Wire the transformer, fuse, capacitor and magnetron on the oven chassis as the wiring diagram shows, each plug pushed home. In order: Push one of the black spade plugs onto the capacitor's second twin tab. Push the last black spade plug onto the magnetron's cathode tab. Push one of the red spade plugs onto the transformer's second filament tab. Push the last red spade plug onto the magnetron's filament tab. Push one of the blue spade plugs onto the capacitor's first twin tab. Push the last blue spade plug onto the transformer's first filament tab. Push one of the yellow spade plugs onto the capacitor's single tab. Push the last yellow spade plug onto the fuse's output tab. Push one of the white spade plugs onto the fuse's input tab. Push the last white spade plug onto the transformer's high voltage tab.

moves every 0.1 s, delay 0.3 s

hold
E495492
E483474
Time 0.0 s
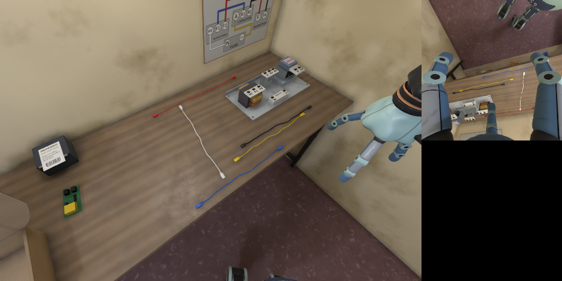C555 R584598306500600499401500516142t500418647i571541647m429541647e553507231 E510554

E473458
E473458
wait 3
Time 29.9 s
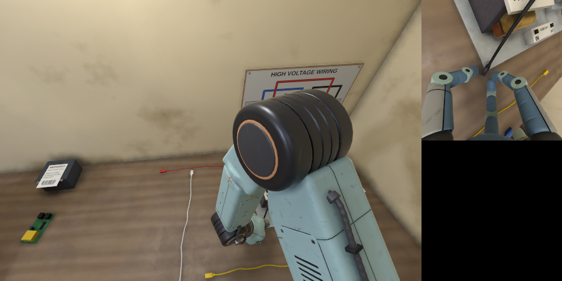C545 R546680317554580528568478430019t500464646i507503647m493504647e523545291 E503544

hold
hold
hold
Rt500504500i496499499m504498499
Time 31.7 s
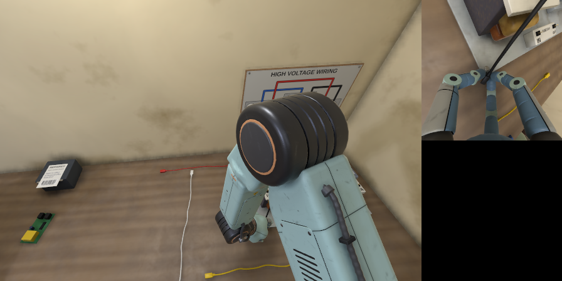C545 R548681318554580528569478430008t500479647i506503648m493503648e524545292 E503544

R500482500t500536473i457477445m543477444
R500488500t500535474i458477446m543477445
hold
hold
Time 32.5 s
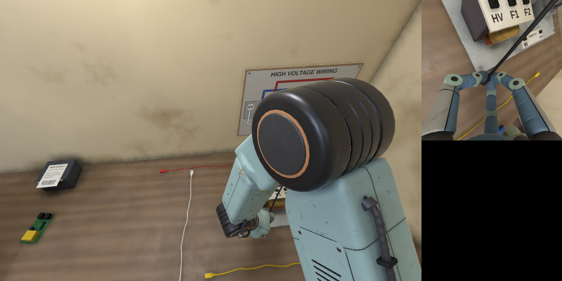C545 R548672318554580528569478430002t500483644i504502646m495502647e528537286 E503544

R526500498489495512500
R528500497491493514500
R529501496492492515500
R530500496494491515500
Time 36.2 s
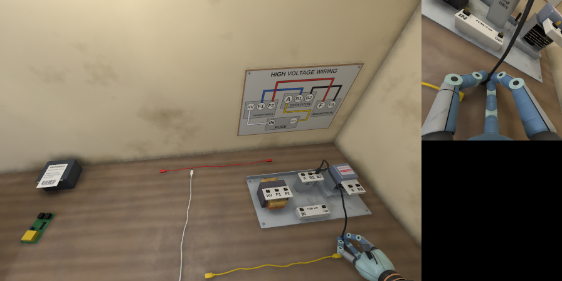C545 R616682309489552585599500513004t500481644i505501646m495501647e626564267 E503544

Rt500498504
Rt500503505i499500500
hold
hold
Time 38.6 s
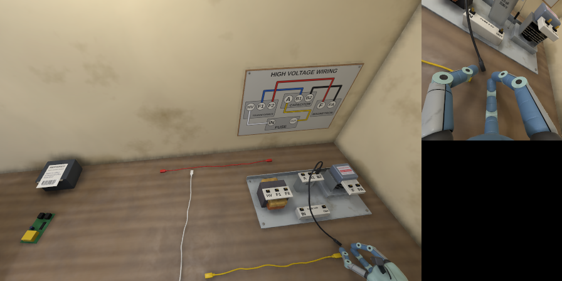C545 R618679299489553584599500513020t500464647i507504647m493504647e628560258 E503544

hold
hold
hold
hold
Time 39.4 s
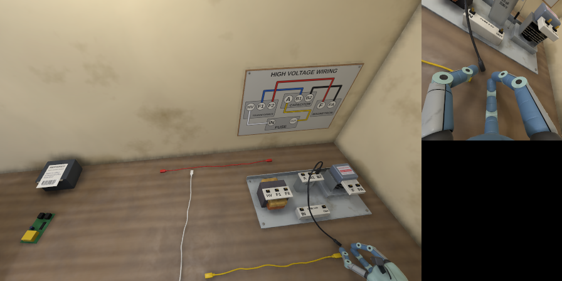C545 R617679299488553584599500514020t500464647i507504647m493504647e628559258 E503544

R494493499490486500500
R494493499490485500500
R494493499490485500500
R494493500490486499500
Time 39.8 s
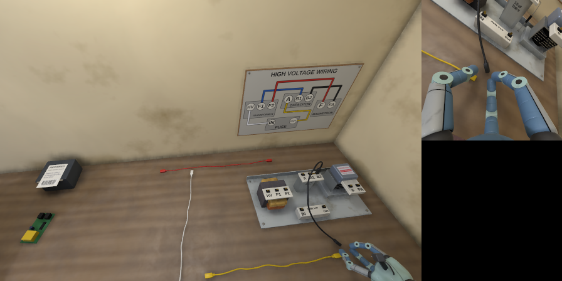C545 R614676299475562574595502530019t500464647i507504647m493504647e621550260 E503544

R493493500490486499500
R493493500490486500500
R493492500490486500500
R494493500490486500500
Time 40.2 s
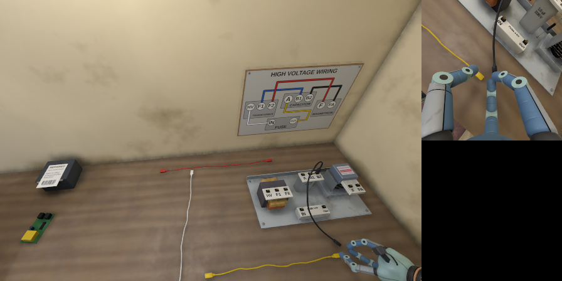C545 R612674298463571559588507547019t500464647i507504647m493504647e615545262 E503544

R494493500490486500500
R493493500490485500500
R492493500490485500500
R492494500490486500500
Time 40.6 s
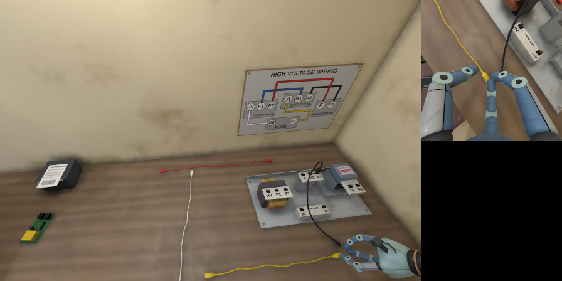C545 R608671297452580536574516565019t500464647i507504647m493504647e607540266 E503544

R493494500490486500500
R493493500490486500500
R494494500491488499500
R495495500493491499500
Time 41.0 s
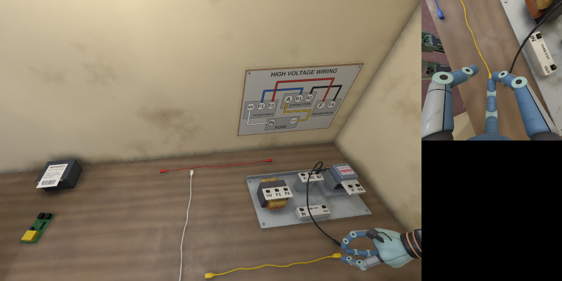C545 R605668296447584512559526577019t500464647i507504647m493504647e601539271 E503544

R496497500495493500500
R497497500497495500500
R498499500498497500500
hold
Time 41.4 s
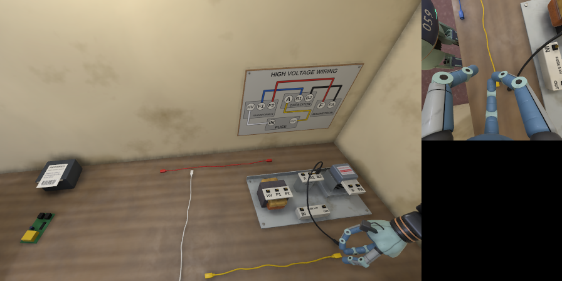C545 R602665295447585493546535582019t500464647i507504647m493504647e598538274 E503544

hold
hold
B500499502
B500494510
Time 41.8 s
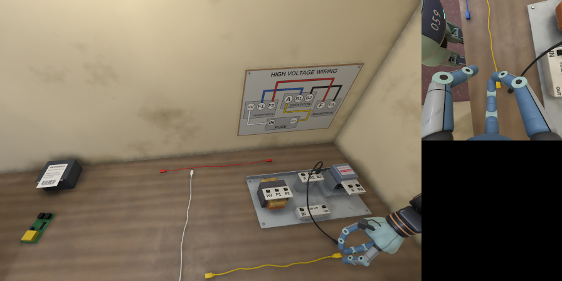C545 R602665295447584489543538582019t500464647i507504647m493504647e597539275 E503544

B501486520
B501479530
R502500500 B502474537
B502470543
B502468546
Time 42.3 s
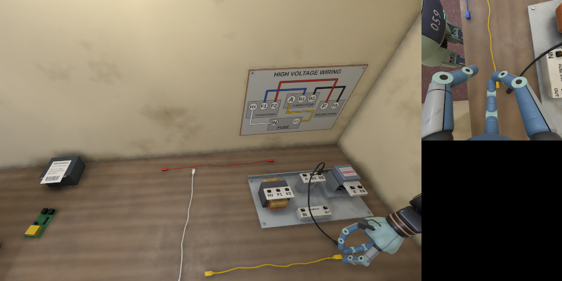C545 R602665295448584489543537582019t500464647i507504647m493504647e598538275 E503544

B502467548
B502468547
B502471542
B502476536
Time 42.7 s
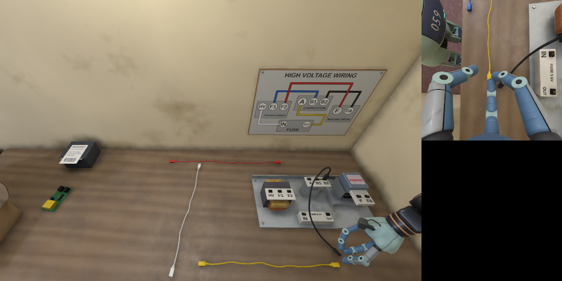C545 R602665295447584489543537582019t500464647i507504647m493504647e598538276 E503544

B501481528
B501488518
B500495508
hold
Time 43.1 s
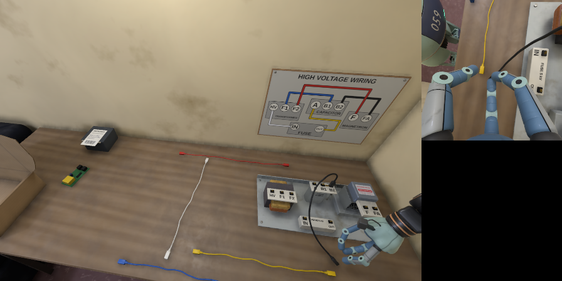C545 R601665295447584489543538582019t500464647i507504647m493504647e597539275 E503544

hold
hold
hold
R510503500
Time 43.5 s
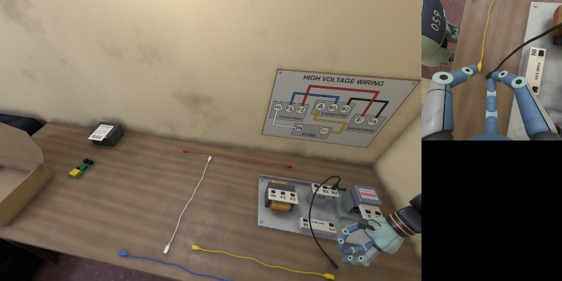C545 R602665295447584489543537582019t500464647i507504647m493504647e597538275 E503544

R519507500
R527513500
R528518500500500501500
R514520500
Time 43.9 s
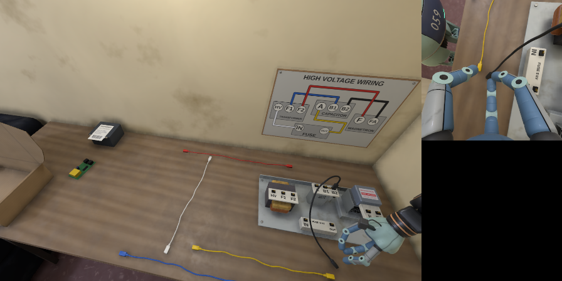C545 R604666295447584489543537582019t500464647i507504647m493504647e600541275 E503544

R498520500
R490516500
R490511500
hold
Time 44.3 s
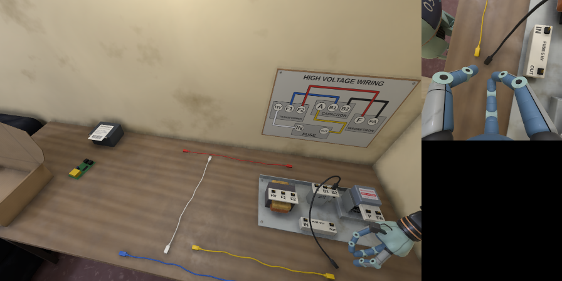C545 R612672295446583489542538582019t500464647i507504647m493504647e606547277 E503544

R499501500
R500500500
hold
R499501500499501500500
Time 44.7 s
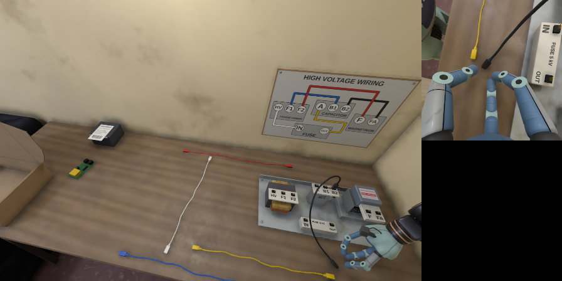C545 R609677295446584489542538582019t500464647i507504647m493504647e606549279 E503544

R496503500497503497500
R492506500494505494500
R490508500493506493500
R490509500494506493500
R490511500496504495500
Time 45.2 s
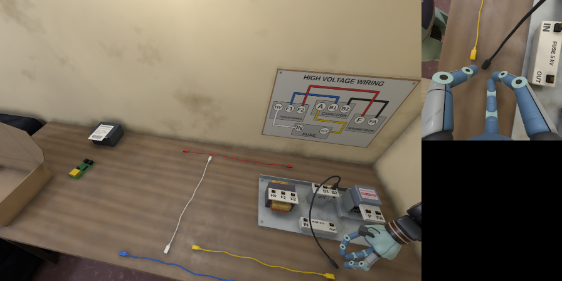C545 R608678295449585488546539580019t500464647i507504647m493504647e604549280 E503544

R490513500
R492511500
R495507500
hold
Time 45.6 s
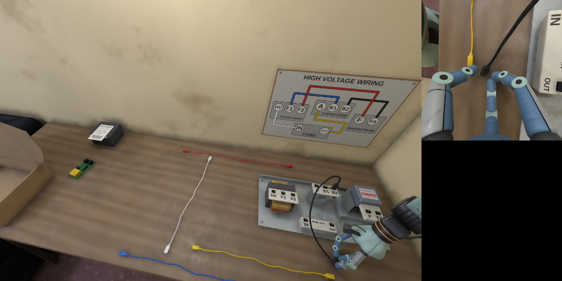C545 R604683295455588484555541573019t500464647i507504647m493504647e602550283 E503544

Rm499503502
Ri499502501m498505503
Ri498502501m497507504
Rt500506500i496499500m502500501
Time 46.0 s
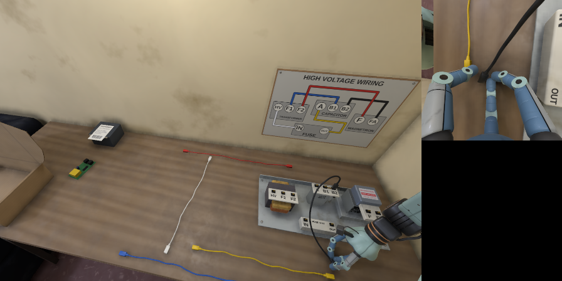C545 R602685295455588484555541573018t500464647i508503647m494502646e602551284 E503544

R499502499
Rt500506499
Rt500506499
R500502499t500506500m502501500
hold
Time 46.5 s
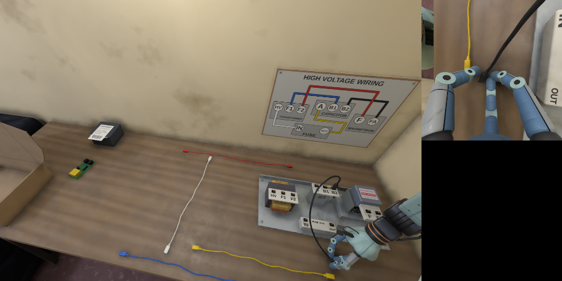C545 R602685295455588484555541573013t500470647i507502647m495501647e602550284 E503544

Rt500506498i487495493m510496494
Rt500522489i469485474m528486476
Rt500535478i458479453m539479455
R500501500t500537475i457478446m542478448
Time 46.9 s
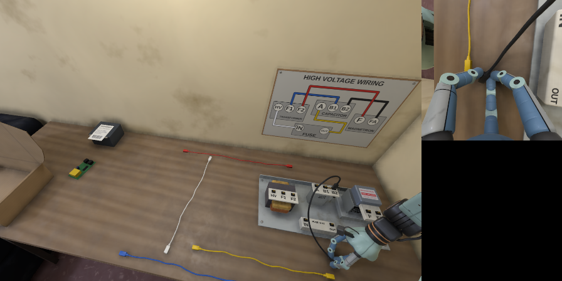C545 R602685295455588484555541573010t500474647i508502648m495501647e602550284 E503544

R500500500i457478446
R500497500t500531481i460480456m539480457
R500493500t500526486i464482465m534482466
R500488500t500525486i464483466m534483467
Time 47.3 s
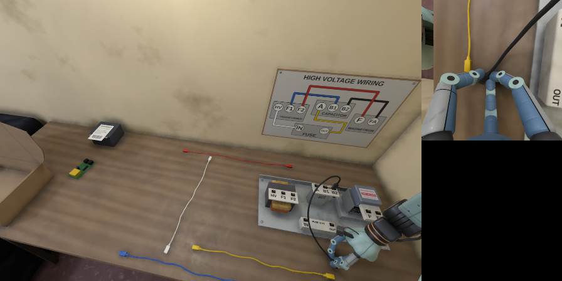C545 R602685295455588484555541573005t500478645i505500646m496500645e602551284 E503544

R500484500
R500482500
R500482500
R500488500
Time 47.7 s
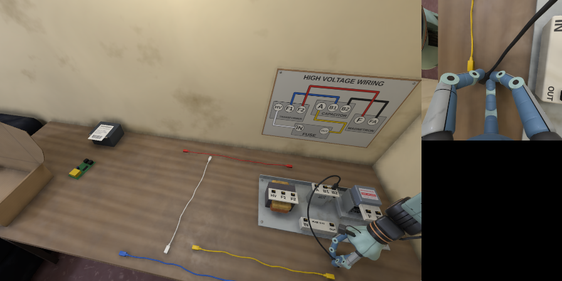C545 R602681295455588484555541573006t500477645i506500646m496500645e600547282 E503544

hold
hold
hold
R500498500
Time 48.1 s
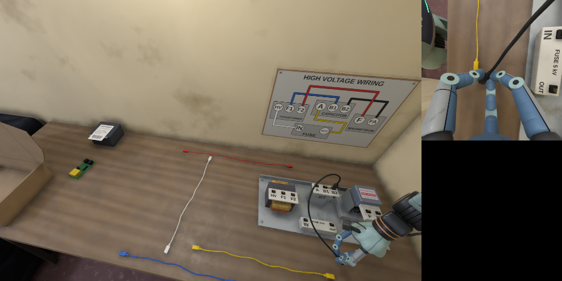C545 R602676295455588484555541573006t500477645i506500646m496500645e598543280 E503544

R502489500502503500500
R504481501504506500500
R507480503507509499500
R511482505510512498500
R513484506512513499500
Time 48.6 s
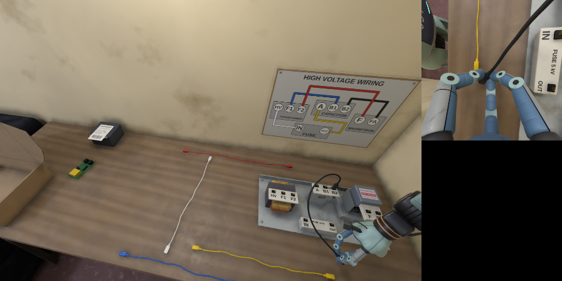C545 R603672295455588488557539572006t500477645i506500646m496500645e597540277 E503544

R513486506512513499500
R513487506511513499500
R514487507511514498500
R515488507512514498500
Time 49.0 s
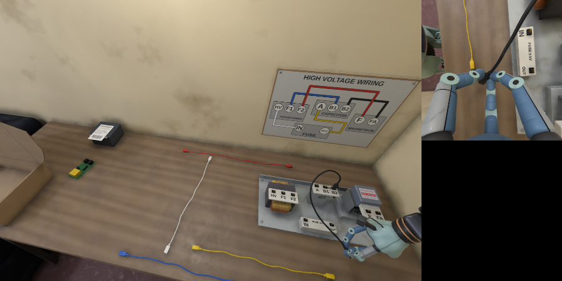C545 R607666298456589506568529567006t500477645i506500646m496500645e596535270 E503544

R514488507512513498500
R514488507511513499500
R514488507511514499500
R514489507512514498500
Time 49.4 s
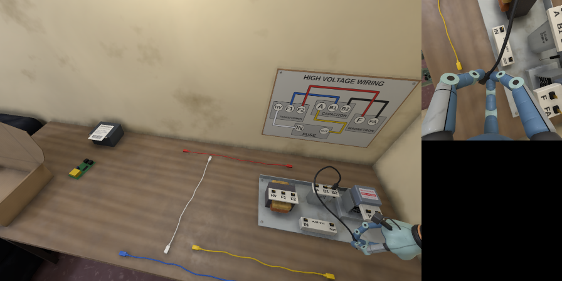C545 R614659302463587533583515554006t500477645i506500646m496500645e596530262 E503544

R513489507512513498500
R513489508512513498500
R514489508511513498500
R514489508511513499500
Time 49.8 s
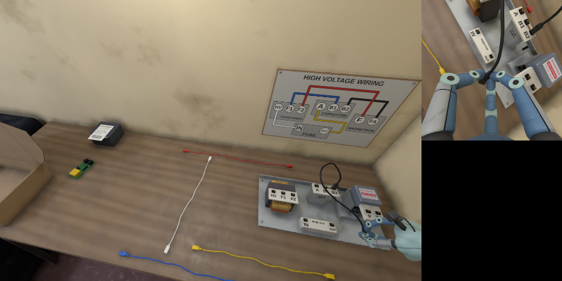C545 R620654306474580554593505537006t500477645i506500646m496500645e596528258 E503544

R514489508512514499500
R514490509512514498500
R514491509512514498500
R514491509512514498500
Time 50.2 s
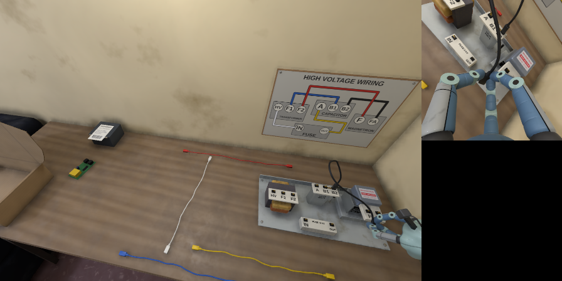C545 R627649310488570571598498518006t500477645i506500646m496500645e596527256 E503544

R514492510512513498500
R514494511512513499500
R514496512511513499500
R512502512510512498500t500529483i461481459m537481461
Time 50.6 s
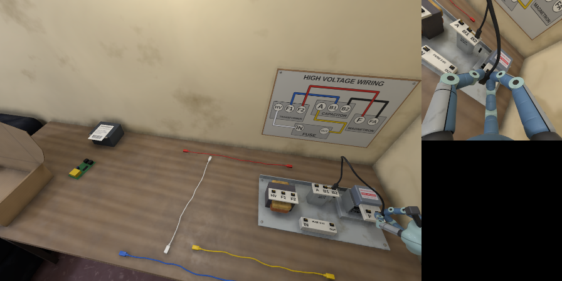C545 R634644314506556583600494497006t500477645i506500646m496500645e598529257 E503544

R509509510508510498500t500527485i462481463m536482464
R506513509505506499500t500531482i460480456m538480458
R503513507503503500500t500526486i463482465m534482466
R501509504t500525486i464482465m534483467
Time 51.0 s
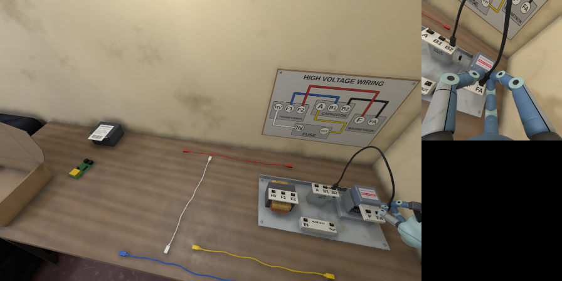C545 R640644319523542588597494477005t500478645i506500646m496500645e603534262 E503544

hold
hold
hold
hold
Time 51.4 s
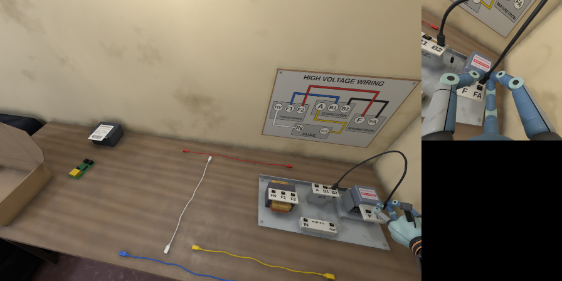C545 R641648322527539588596495473006t500477645i506500646m496500645e606538265 E503544

R503505498
R505510496
R505511498
R504509502
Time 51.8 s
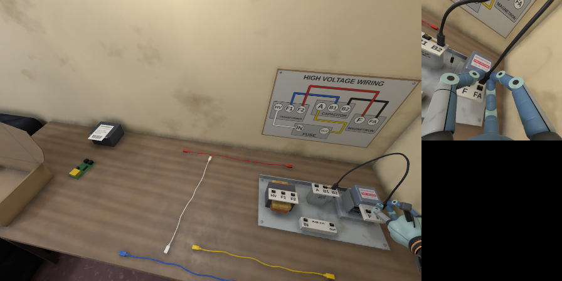C545 R641648322527539588596495473006t500477645i506500646m496500645e606538265 E503544

R502507503
R502505502
R502503501
R501502501
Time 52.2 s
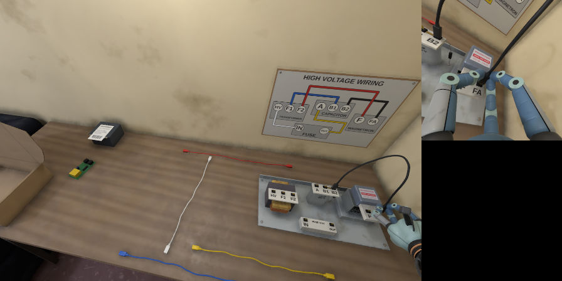C545 R643652321527539588596495473006t500477645i506500646m496500645e610543267 E503544

R499503498
R498503496
Rt500527485i462481462m535481464
R499502498t500531482i459480456m538480458
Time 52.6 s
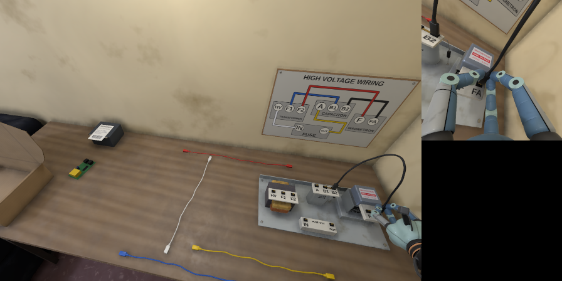C545 R644654322527539588596495473006t500477645i506500646m497500645e611544267 E503544

Rt500534478i457479449m540478451
Rt500535476i456478446m541478448
hold
hold
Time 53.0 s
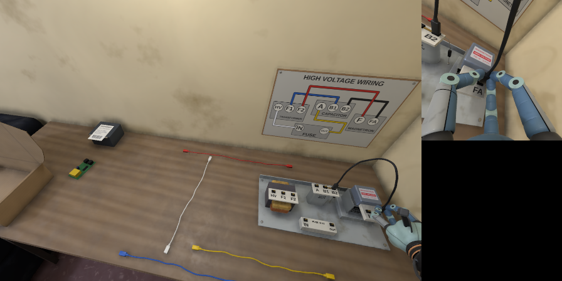C545 R643654321527539588596495473005t500478645i506500646m497500645e611544267 E503544

hold
R500502499
R500503499
R500504499
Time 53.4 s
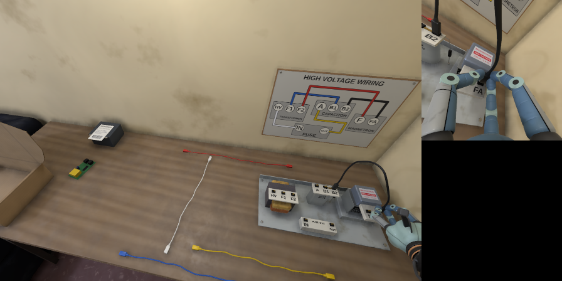C545 R643654321527539588596495473005t500478644i506500646m498500645e611544267 E503544

R501505499
R501506499m540478449
R501507499
R501508499
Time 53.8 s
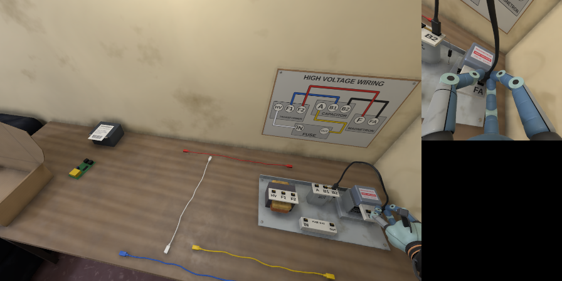C545 R643654321527538588596495473005t500478644i507499646m498500645e612545267 E503544

R501508499
hold
R501507499
Ri454480445
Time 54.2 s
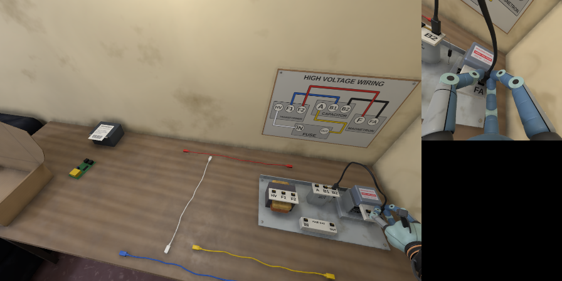C545 R644655322527538589596495473005t500477645i508499647m499500644e613546268 E503544

Rm537479451
hold
hold
hold
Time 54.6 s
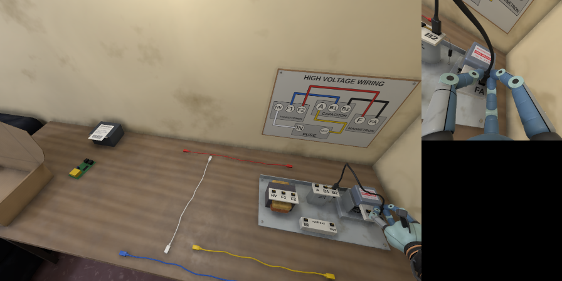C545 R644655322527538589596495473006t500477645i509498647m501499644e613546268 E503544

hold
hold
R502505499
R501504499
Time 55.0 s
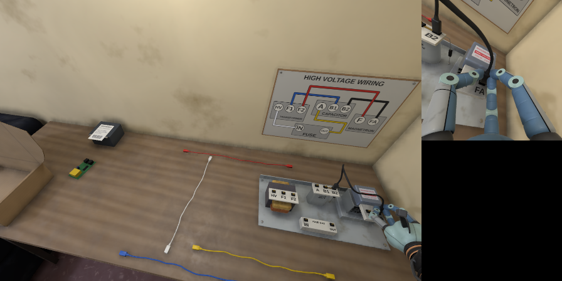C545 R643655322527538589596495473007t500477645i509497647m501499644e613546268 E503544

R501503500
R501502500
hold
R501502500
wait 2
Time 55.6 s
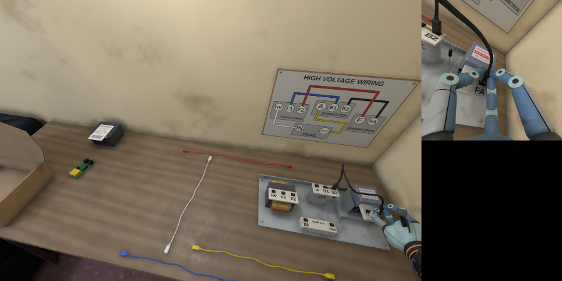C545 R643655322527539588596495473006t500477645i509497647m501499644e612545268 E503544

R501502499
R502503498
R503503497
R503504497
hold
R503504498
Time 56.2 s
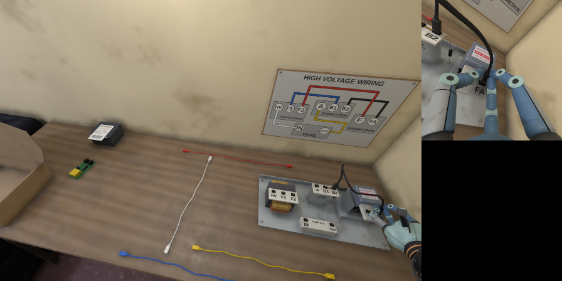C545 R643655321527538588596495473007t500477645i509497647m501499644e612545268 E503544

hold
hold
hold
hold
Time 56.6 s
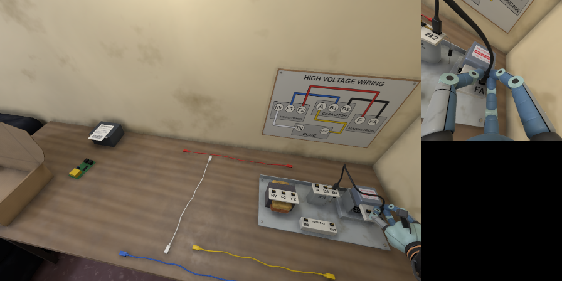C545 R644655321526538589596495473007t500476645i509497647m501499644e613546267 E503544

R503504498500501503500
R503505498501500507500
R503505498502500508500
R503505498502500508500
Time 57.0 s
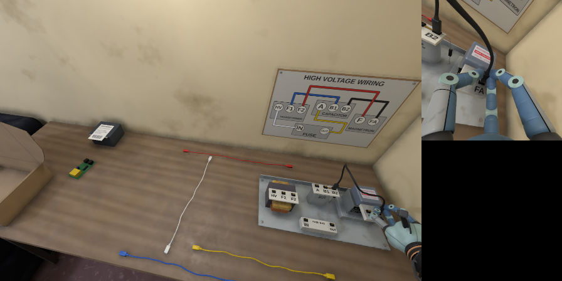C545 R644655321526538589596497473007t500476645i509497647m501499644e613546267 E503544

R502505498502500508500
R502505498502500508500
hold
hold
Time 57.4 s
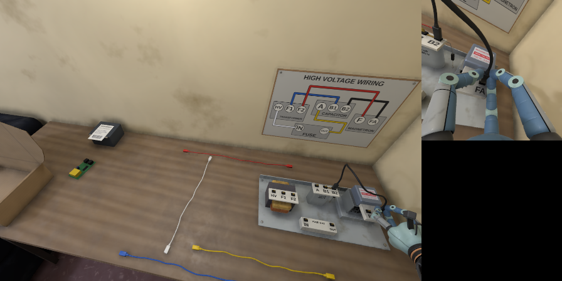C545 R644656321521537590596509473007t500476645i509497647m501499644e615547266 E503544

hold
hold
hold
hold
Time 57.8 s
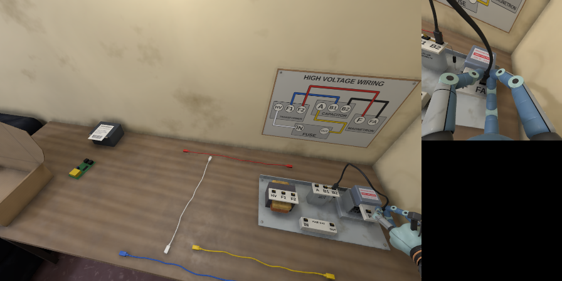C545 R644656321519536591595515474007t500477645i509497647m501499644e616548266 E503544

hold
hold
hold
hold
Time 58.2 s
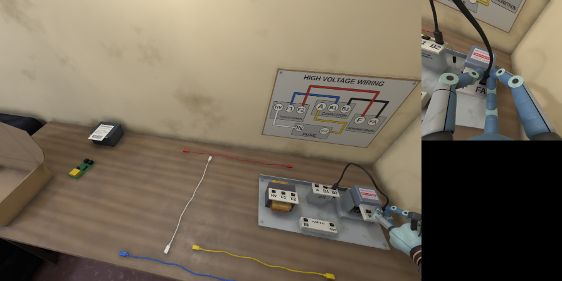C545 R644656321519536591595515474007t500476645i509497647m501499644e616548266 E503544

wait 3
R501505499
R501506499
R501507499
R501508499
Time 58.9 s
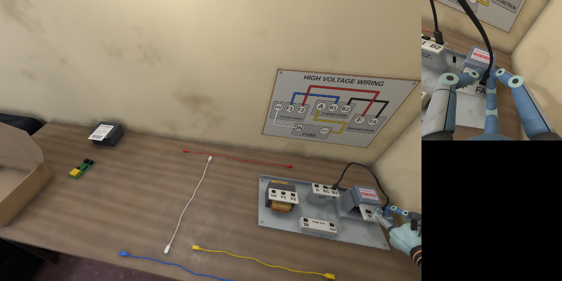C545 R644656321519536591595515474007t500476645i509497647m501499644e616548266 E503544

R501508500
R502508500m535480453
hold
R502506499
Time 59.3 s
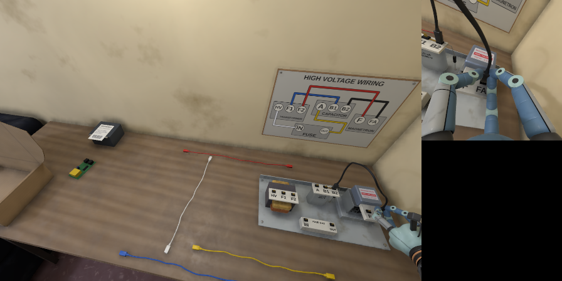C545 R644657321519536591595515474009t500476645i510496647m503499643e617548266 E503544

Rm534480455
hold
hold
hold
